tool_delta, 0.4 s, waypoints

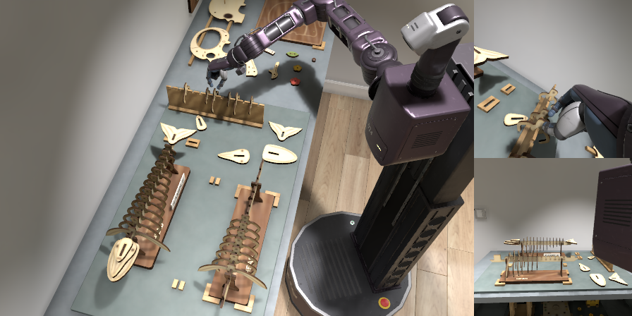R -71 1120 1103, -14 98 -14, -95 -9 31, 5, tips 13 27 104, 13 51 105, 5 37 62, -8 34 55, -18 32 50. Base. Camera 1289, 0 81 58, 100 0 0

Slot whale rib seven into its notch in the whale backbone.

R498498517500500500499t500500500i500500500m500500500r500500500l500500500 B500500500
